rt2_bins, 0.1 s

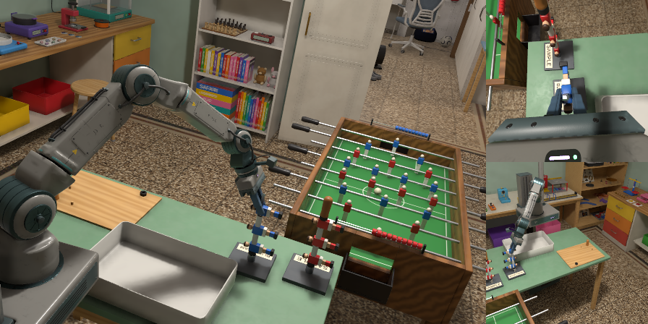R 532 -467 215, -3 -49 -87, -100 8 -1, 17. Base. Camera -711 -593 1011, 87 14 -46, 24 -96 15

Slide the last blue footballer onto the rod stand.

0 128 128 127 128 128 128 255 128 128 128
